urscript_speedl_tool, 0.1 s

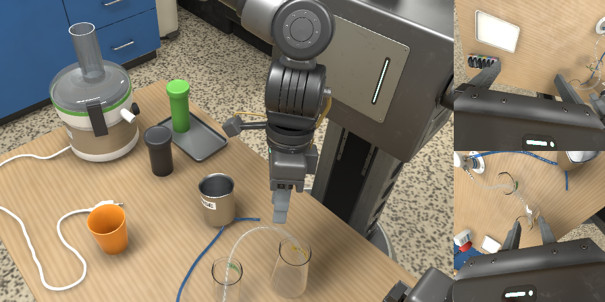R 89 551 407, -3 97 -23, 6 23 97, 36. L 215 470 139, 0 100 0, -70 0 71, 110. Camera 722, 1 72 69, 100 -1 0

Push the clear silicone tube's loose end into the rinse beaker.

speedl(in_tool([0.000, 0.000, 0.000, 0.00, 0.00, 0.00]), a=5) # right
rq_move(171) # right
speedl(in_tool([0.000, 0.000, 0.000, 0.00, 0.00, 0.00]), a=5) # left
rq_move(0) # left
